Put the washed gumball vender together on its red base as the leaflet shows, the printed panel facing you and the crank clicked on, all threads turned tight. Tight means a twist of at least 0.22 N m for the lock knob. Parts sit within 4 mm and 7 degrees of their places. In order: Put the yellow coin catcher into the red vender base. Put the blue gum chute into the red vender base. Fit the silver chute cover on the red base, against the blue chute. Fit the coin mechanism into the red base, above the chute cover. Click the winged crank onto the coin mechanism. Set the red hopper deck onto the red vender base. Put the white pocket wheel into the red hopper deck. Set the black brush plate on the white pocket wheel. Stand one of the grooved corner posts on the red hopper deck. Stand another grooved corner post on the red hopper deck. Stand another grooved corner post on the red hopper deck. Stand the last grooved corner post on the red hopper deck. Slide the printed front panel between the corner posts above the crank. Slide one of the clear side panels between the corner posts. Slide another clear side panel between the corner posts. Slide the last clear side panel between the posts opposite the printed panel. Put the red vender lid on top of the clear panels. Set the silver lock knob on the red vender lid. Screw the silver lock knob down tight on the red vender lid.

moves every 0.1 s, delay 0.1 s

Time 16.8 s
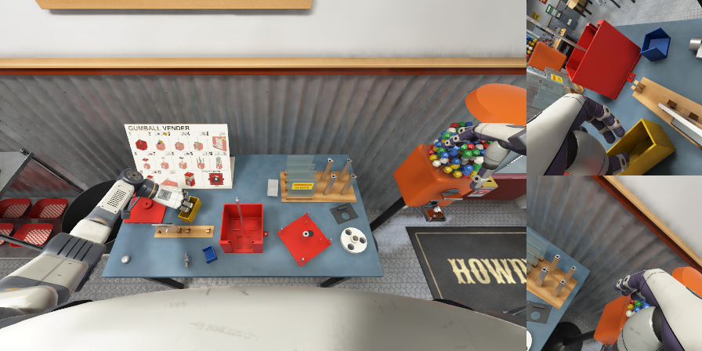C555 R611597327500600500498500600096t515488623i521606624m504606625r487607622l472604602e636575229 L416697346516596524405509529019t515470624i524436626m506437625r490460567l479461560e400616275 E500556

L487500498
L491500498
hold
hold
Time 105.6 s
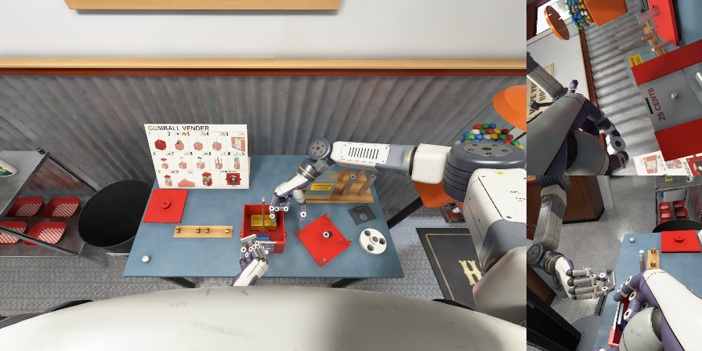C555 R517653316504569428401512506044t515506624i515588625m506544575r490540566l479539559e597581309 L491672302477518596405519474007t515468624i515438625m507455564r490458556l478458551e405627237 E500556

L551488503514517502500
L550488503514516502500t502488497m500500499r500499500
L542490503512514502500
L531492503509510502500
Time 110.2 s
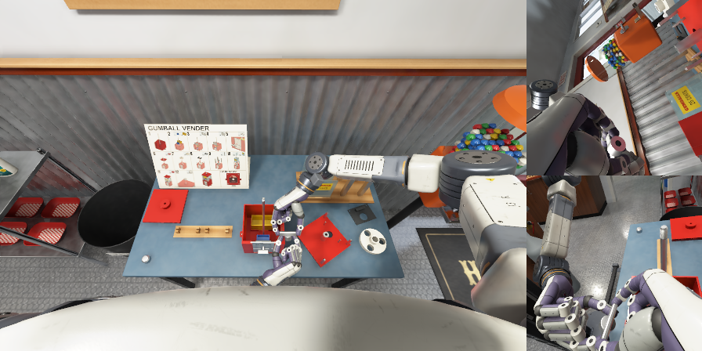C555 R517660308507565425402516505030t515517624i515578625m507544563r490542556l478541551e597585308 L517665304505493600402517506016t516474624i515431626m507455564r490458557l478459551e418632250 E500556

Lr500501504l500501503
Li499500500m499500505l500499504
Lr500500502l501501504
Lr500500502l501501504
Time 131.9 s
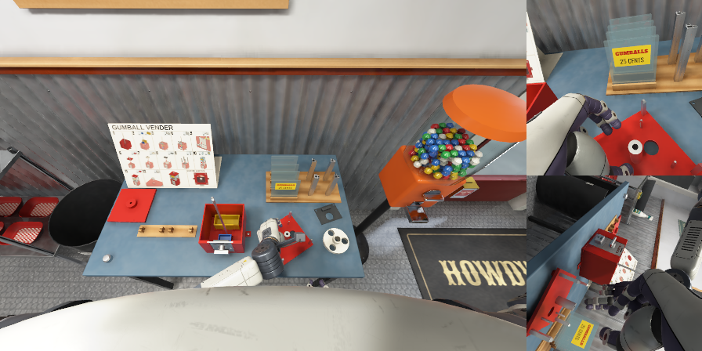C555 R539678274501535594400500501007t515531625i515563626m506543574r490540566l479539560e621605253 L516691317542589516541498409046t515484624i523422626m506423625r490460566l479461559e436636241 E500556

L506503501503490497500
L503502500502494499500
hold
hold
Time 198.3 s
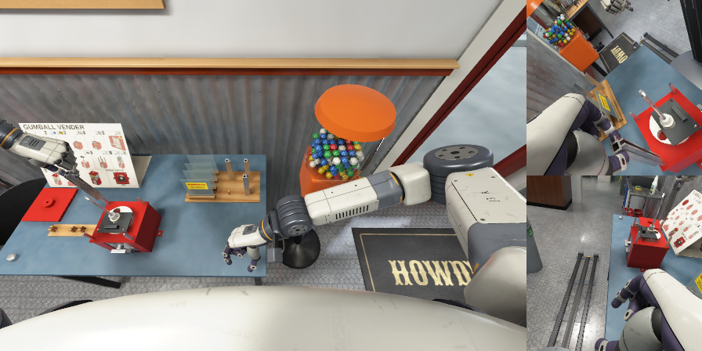C555 R483653283486589456404498527028t515517625i515576626m507543574r490540566l479539560e590585311 L353633341500600500400500502008t515469624i515439625m507455563r490457556l478458551e372575279 E500556

hold
L501502499
L501503499
L500505500
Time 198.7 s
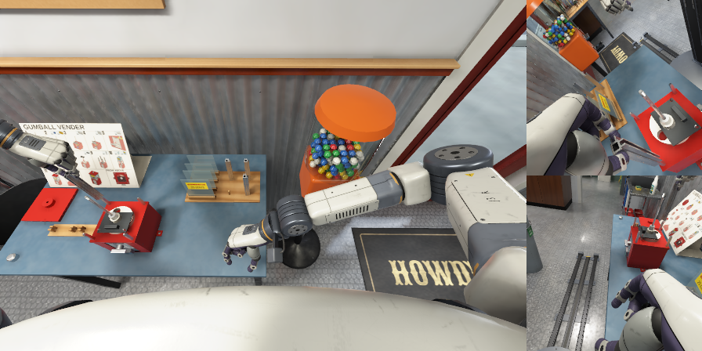C555 R483653283486589456404498527028t515517625i515576626m507543574r490540566l479539560e591585311 L353633341500600500400500502008t515469624i515439625m507455563r490457556l478458551e372575279 E500556

L500505500
L500506500
L500505500
L500505500
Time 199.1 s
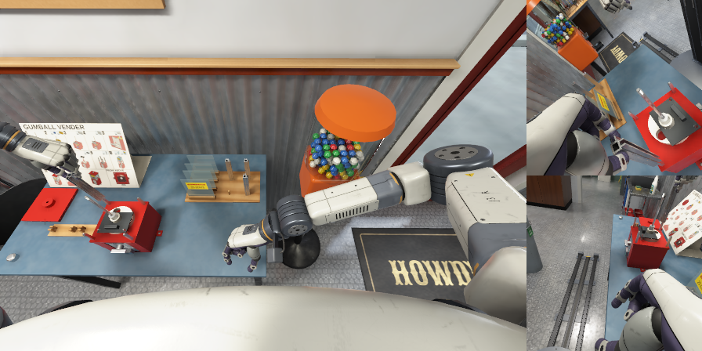C555 R483653283486589456404498527028t515517625i515576626m507543574r490540566l479539560e591585311 L353635341500600500400500502008t515469624i515439625m507455563r490457556l478458551e372576279 E500556

L500504500
L500503500
hold
hold
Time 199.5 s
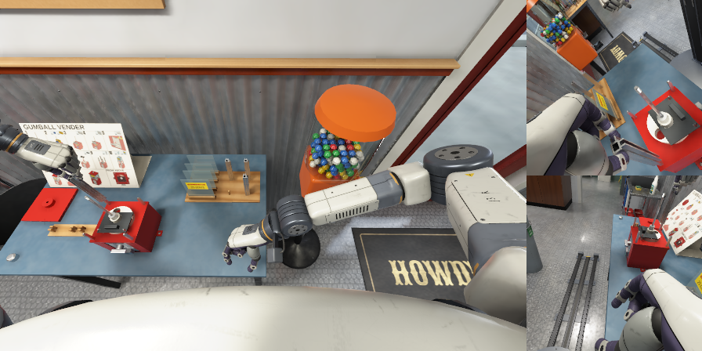C555 R483653283486589456404498527028t515517625i515576626m507543574r490540566l479539560e591585311 L353637341500600500400500502008t515469624i515439625m507455563r490457556l478458551e373576280 E500556

L500500500t500485495i502514496
hold
hold
hold
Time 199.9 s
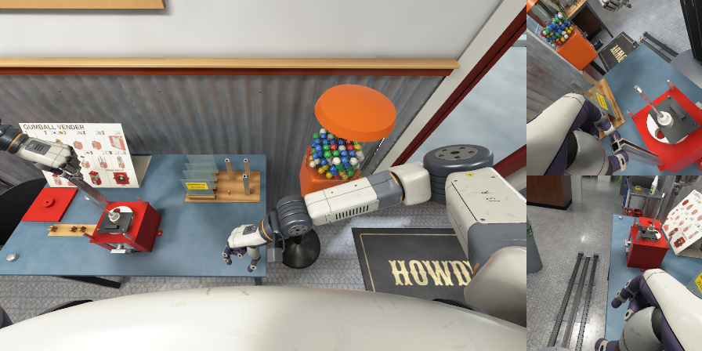C555 R483653283486589456404498527028t515517625i515576626m507543574r490540566l479539560e590585311 L353637341500600500400500502007t515469624i515439625m507455563r490457556l478458551e373576280 E500556

L500508500
L500516500
L500522500
L500523500
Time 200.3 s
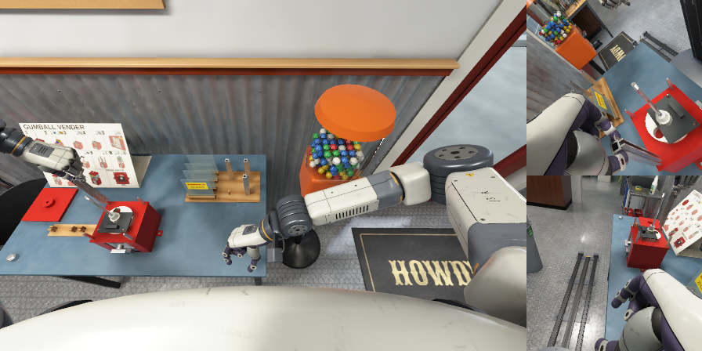C555 R483653283486589456404498527028t515517625i515576626m507543574r490540566l479539560e590585311 L353641341500600500400500502007t514469624i515438625m507455563r490457556l478458551e374577281 E500556

L500519500
L500512500
L500505500
L500502500
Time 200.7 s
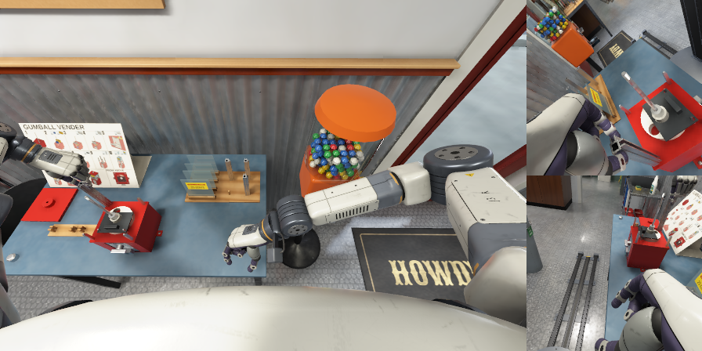C555 R483653283486589456404498527028t515517625i515576626m507543574r490540566l479539560e591585311 L353647340500600500400500502007t514469624i515438625m507455563r490457556l478458551e377579285 E500556

hold
Lt502486496
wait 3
L499501500
hold
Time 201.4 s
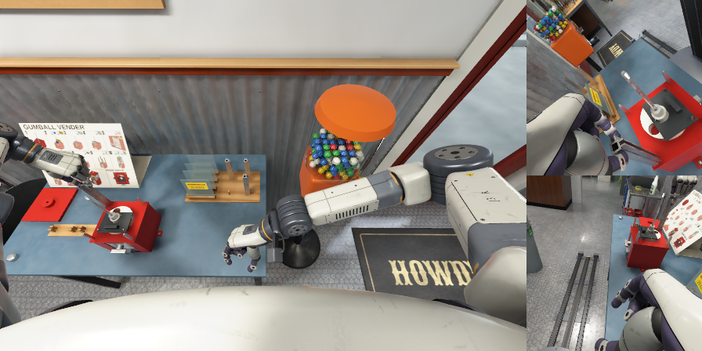C555 R483653283486589456404498527028t515517625i515576626m507543574r490540566l479539560e590585311 L353647341500600500400500502007t515469624i515439625m507455563r490457556l478458551e377579285 E500556

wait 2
Lt501493498i501507498
Lt500499500i500501500
L500502500t500502500i500498500
Lt500504500i500496500
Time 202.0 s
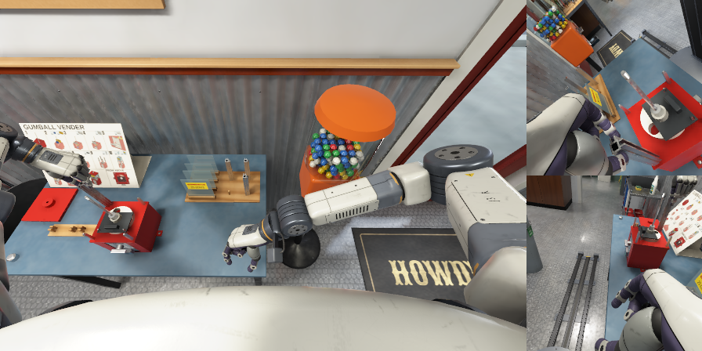C555 R483653283486589456404498527028t515517625i515576626m507543574r490540566l479539560e590585311 L353647341500600500400500502009t514470624i515437626m507455563r490457556l478458551e378579286 E500556

Lt500508500i500492500m500500502r500501502l500501501
Li500492500m500502506r500502506l501503503
Lt501504500i500495500m499501506r500501504l500501504
L500499500m499500506r500501503l501501503
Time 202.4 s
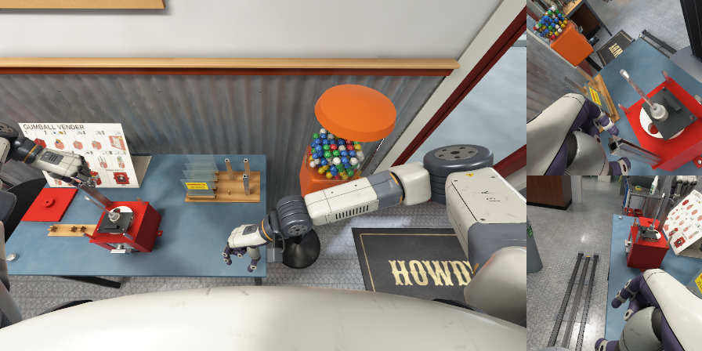C555 R483653283486589456404498527028t515517625i515576626m507543574r490540566l479539560e591585311 L353648341500600500400500502019t514476624i515430626m507455565r490459558l478459552e378579286 E500556

Lm500500506r500501505l501501505
Li500501500m500501504
Lm500500503r500500504l501500504
hold
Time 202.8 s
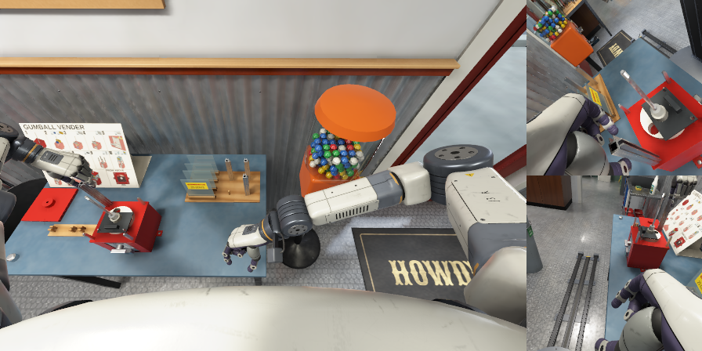C555 R483653283486589456404498527028t515517625i515576626m507543574r490540566l479539560e590585311 L353648341500600500400500502020t515478624i515429626m506457573r490460565l479461558e378579286 E500556

Ll500500501
L500499500
L500493500
L500486500
L502477500
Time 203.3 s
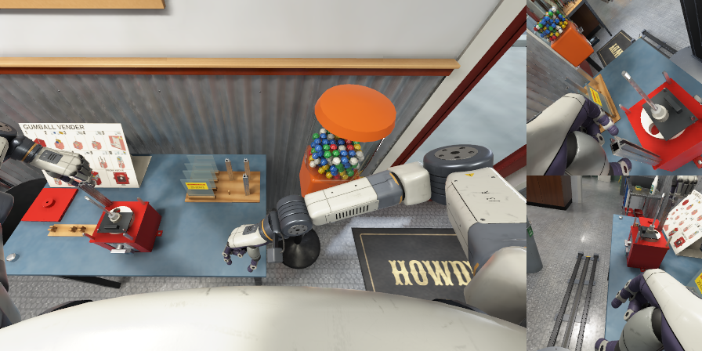C555 R483653283486589456404498527028t515517625i515576626m507543574r490540566l479539560e590585311 L353646341500600500400500502020t515478624i515429626m506456574r490460566l478461560e377579285 E500556

L506474501t500505501i500495500
L517479503
L529491506t500504500
L543501510e494506485
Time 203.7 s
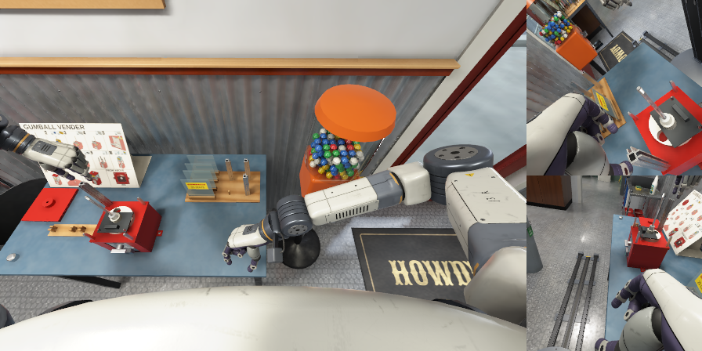C555 R483653283486589456404498527028t515517625i515576626m507543574r490540566l479539560e591585311 L356638341499600500400499502025t515481625i515425626m506456574r490460566l478461560e373578279 E500556

L553507513500499499500
L560509514
L561510514
L561509514
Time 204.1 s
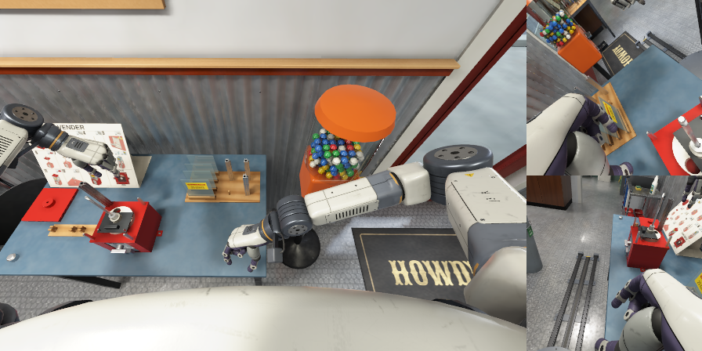C555 R483653283486589456404498527028t515517625i515576626m507543574r490540566l479539560e590585311 L377640347500600500400500502027t515482624i515424626m506456574r490460566l478461560e371581274 E500556

L561510514
L561510514e511512510
L560511514
L560512514
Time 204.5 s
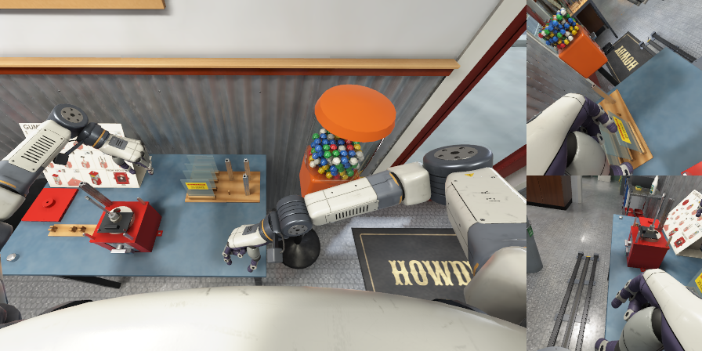C555 R483653283486589456404498527028t515517625i515576626m507543574r490540566l479539560e590585311 L400644352500600500400500501027t515482624i515424626m506456574r490460566l478461560e375587276 E500556

L561515513
L560517513
L558518513500499500500
L558519514
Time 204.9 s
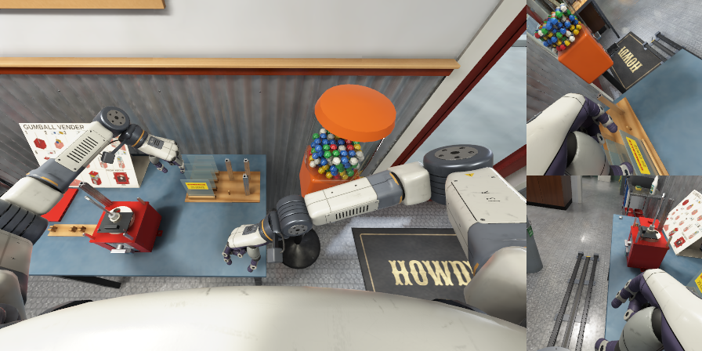C555 R483653283486589456404498527028t515517625i515576626m507543574r490540566l479539560e590585311 L423650358500600500400500501027t515482624i515424626m506456574r490460566l478461560e382593283 E500556

L558521513e529513520
L558522513
L556521513
L557522513
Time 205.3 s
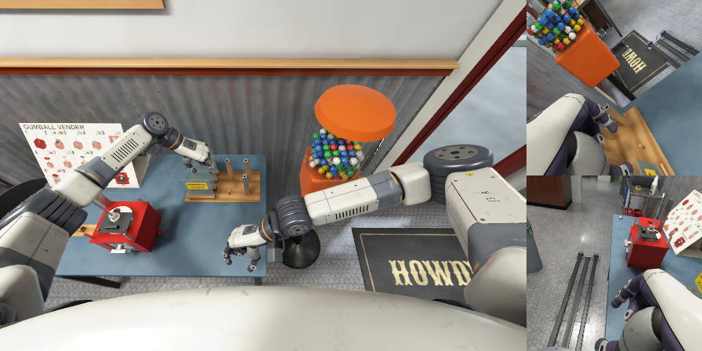C555 R483653283486589456404498527028t515517625i515576626m507543574r490540566l479539560e590585311 L446658363500600499400500501027t515482624i515424626m506456574r490460566l479461560e394598291 E500556

L557522513
L558522513
L555521512
L546518510
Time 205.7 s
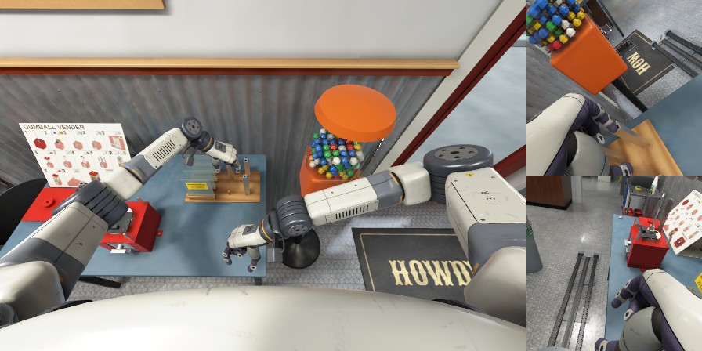C555 R483653283486589456404498527028t515517625i515576626m507543574r490540566l479539560e590585311 L468667369500600499400500500027t515482624i515424626m506456574r490460566l479461560e410603299 E500556

L534513508501499500500
L518506505
hold
hold
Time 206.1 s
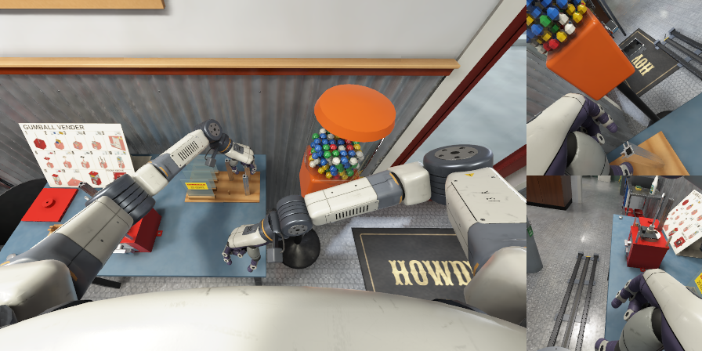C555 R483653283486589456404498527028t515517625i515576626m507543574r490540566l479539560e590585311 L479671371500600500400500500027t515482624i515424626m506456574r490460566l479461560e423604303 E500556

hold
hold
L501506500
L501512500
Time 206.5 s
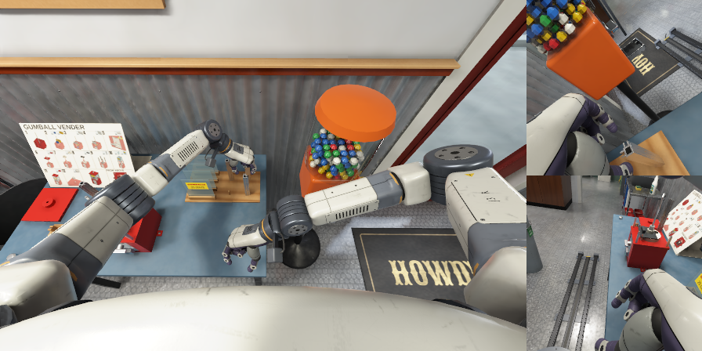C555 R483653283486589456404498527028t515517625i515576626m507543574r490540566l479539560e591585311 L479671371500600500400500500027t515482624i515424626m506456574r490460566l479461560e423604303 E500556

L500518499
L500519500
L500517500
L500513500
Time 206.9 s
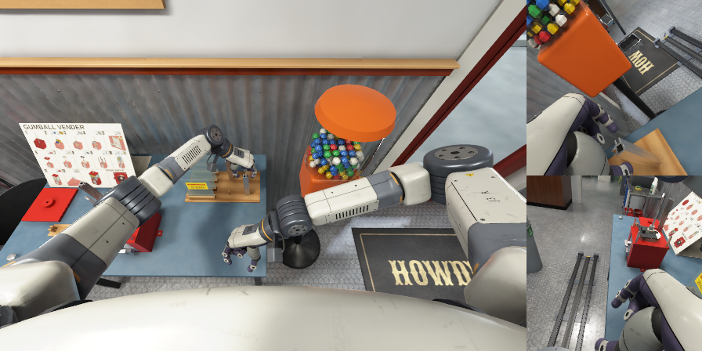C555 R483653283486589456404498527028t515517625i515576626m507543574r490540566l479539560e591585311 L479678371500600500400500500027t515482624i515424626m506456574r490460566l479461560e426605303 E500556

L500507500
L500503500500501500500
hold
L500500500t500494500i500506500
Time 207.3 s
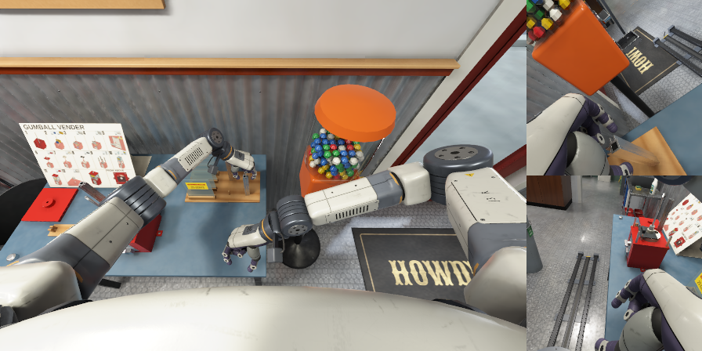C555 R483653283486589456404498527028t515517625i515576626m507543574r490540566l479539560e590585311 L479680371500600500400500500027t515482624i515424626m506456574r490460566l479461560e429606303 E500556

hold
Li500506500
Lt500496500i500506500
Lt500496500i500506500
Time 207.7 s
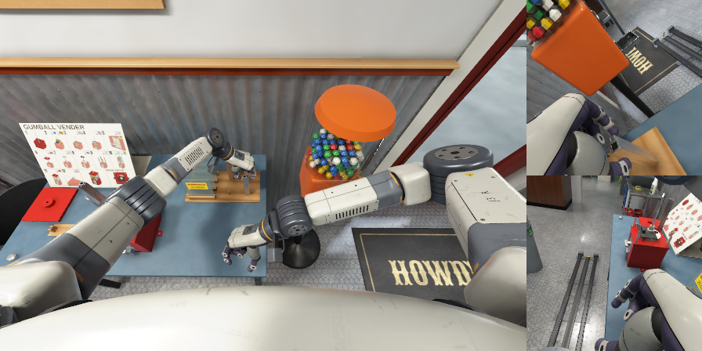C555 R483653283486589456404498527028t515517625i515576626m507543574r490540566l479539560e590585311 L479680371500600500400500500019t515477624i516430626m506456574r490460566l479461560e429605303 E500556

Li500506500
Lt500496500i500506500
Lt500496500i500506500
Lt500496500i501507500
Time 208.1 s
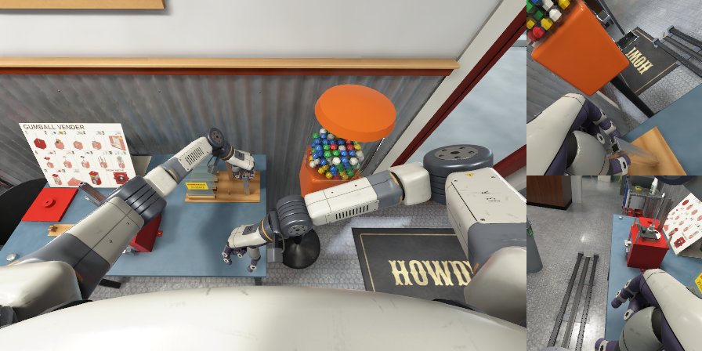C555 R483653283486589456404498527028t515517625i515576626m507543574r490540566l479539560e590585311 L479680371500600500400500500011t515473624i516438626m506456574r490460566l478461560e429605303 E500556

Lt500499500i500503499
Lt500493498i501508497m500500499r500500499l500500499
Lt501487496i502513495m500500497r500500497l501500497
L500499500t501483495i502515494
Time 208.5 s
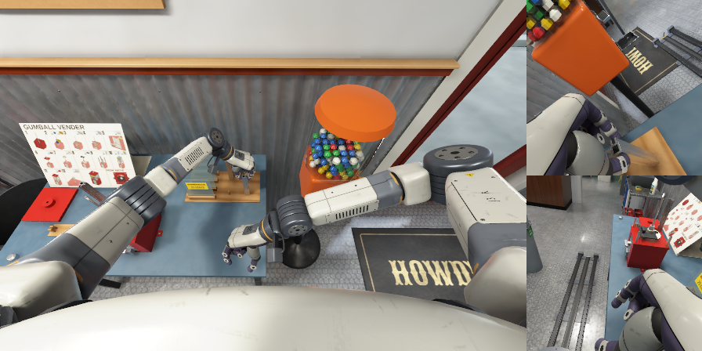C555 R483653283486589456404498527028t515517625i515576626m507543574r490540566l479539560e590585311 L479680371500600500400500500009t515472624i516440626m506456574r490460565l478461559e429605303 E500556

L500494500m500500497r500500497l501499497
L500487500i503516494m500500497r500500497l501499497
L499478500t502483495i503515495m500500497e484495501
L499472500500499500500m500500497r500500497l500500498e480493500
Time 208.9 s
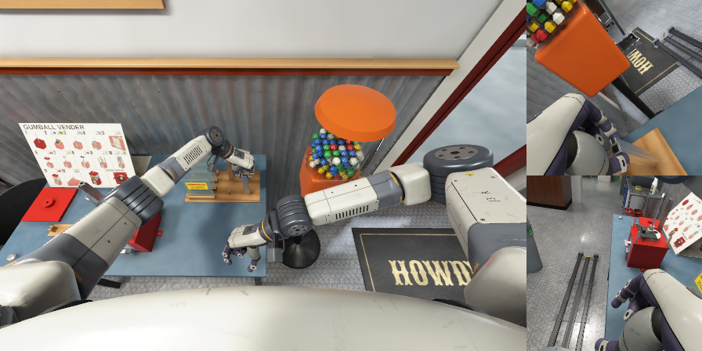C555 R483653283486589456404498527028t515517625i515576626m507543574r490540566l479539560e590585311 L479678371500600500400500500008t515471624i516441625m506456570r490460562l479460555e427605303 E500556

L496472499500495500500
L493477497499490500500m500500497r500499497l500500498
L489484496499485500500
L488487496500481499500
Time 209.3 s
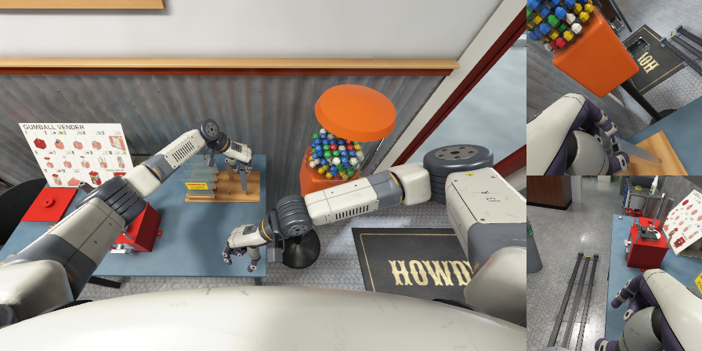C555 R483653283486589456404498527028t515517625i515576626m507543574r490540566l479539560e590585311 L477668371500600500400500492008t515471624i517440626m506456566r490460558l479460553e419604302 E500556

L487490496500479499500m500500497r500499499l500499499
L486491495500478500500
L485491496500478500500
L485492495500479500500m500499499r500499499l500499499
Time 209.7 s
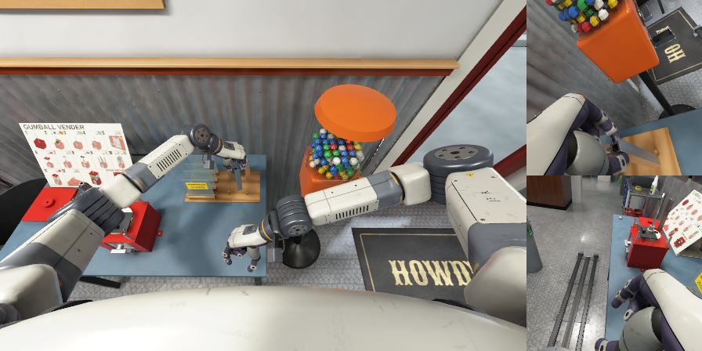C555 R483653283486589456404498527028t515517625i515576626m507543574r490540566l479539560e591585311 L472664369500600500406500465008t515471624i517440626m506456563r490459557l478459552e408605295 E500556

L485492496500479500500
L486492496500478500500
L486491496500478500500
L485491495500478500500
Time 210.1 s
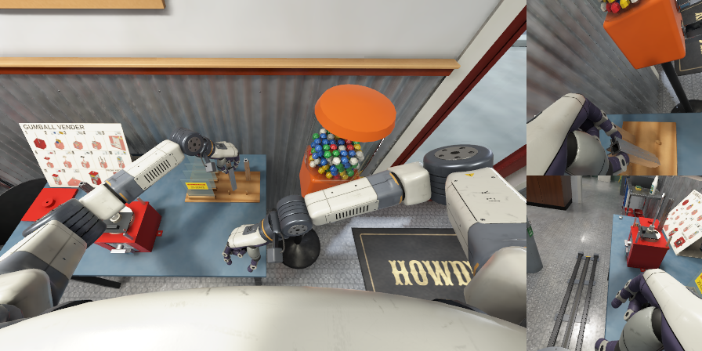C555 R483653283486589456404498527028t515517625i515576626m507543574r490540566l479539560e591585311 L467661368500600500418500443008t515470624i517440626m506455562r490458556l478458551e400606289 E500556

L485491495500479500500t503484495r499499499
L485492495500478500500
L486492495500478500500
L486492495500478500500
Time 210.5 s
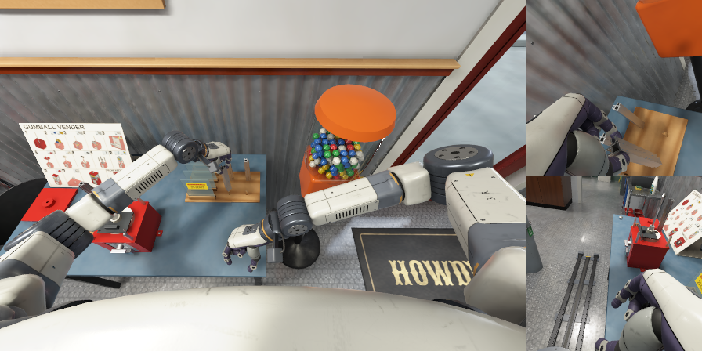C555 R483653283486589456404498527028t515517625i515576626m507543574r490540566l479539560e591585311 L462657366500600500438500422008t516470624i517440626m506455562r490457556l478458551e395607283 E500556

L486491496500479500500
L485491496500479500500
L485491496500478500500
L485492495500478500500
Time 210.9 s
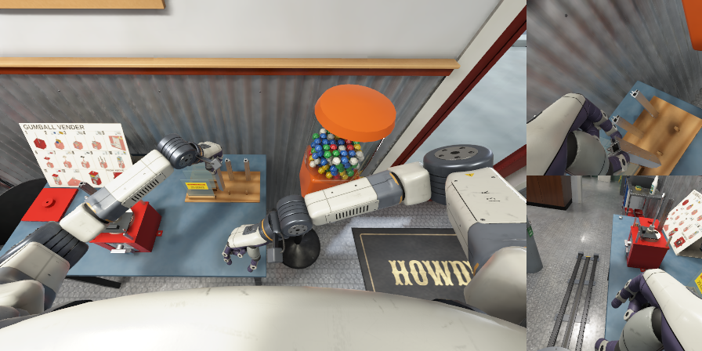C555 R483653283486589456404498527028t515517625i515576626m507543574r490540566l479539560e590585311 L455654364501600501466501406008t516470624i517440626m506455562r489457556l478458551e393609278 E500556

L486492495499478501500
L486492495499479501500e501503496
L486492496500479501500
L485492496500479500500
